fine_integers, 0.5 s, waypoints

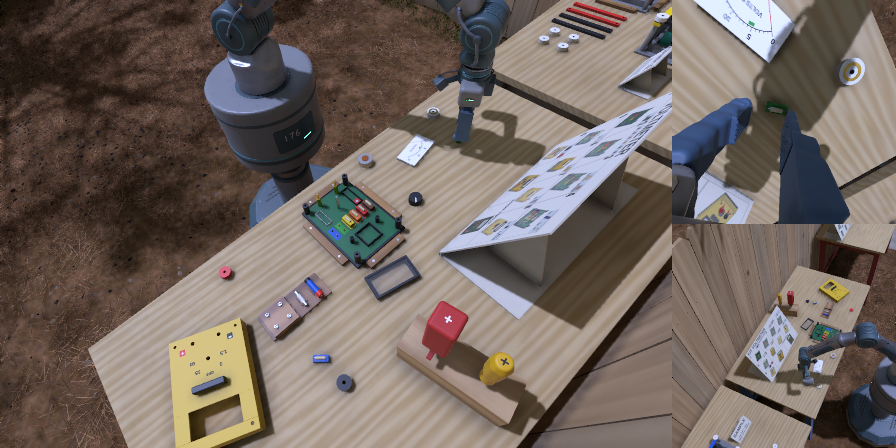R 574 265 46, -3 4 -100, -57 82 5, 41. Base. Camera 969 -352 697, -49 25 -84, 62 78 -13
57366,26497,4608,9269,-29860,-741,4061,0,0,0

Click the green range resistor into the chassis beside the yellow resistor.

57424,27291,4154,9795,-29731,-888,4062,0,1,2
